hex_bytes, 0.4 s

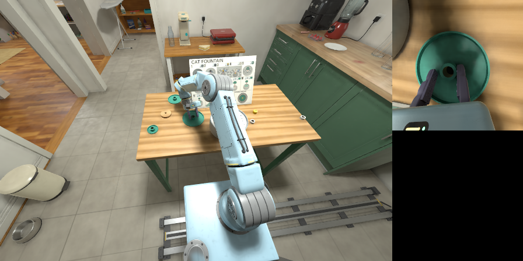R -34 611 570, 23 82 -52, -92 1 -38, 40. Base. Camera 1490, 0 80 60, 100 0 0

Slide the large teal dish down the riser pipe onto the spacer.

800800800800800800BC3800800800
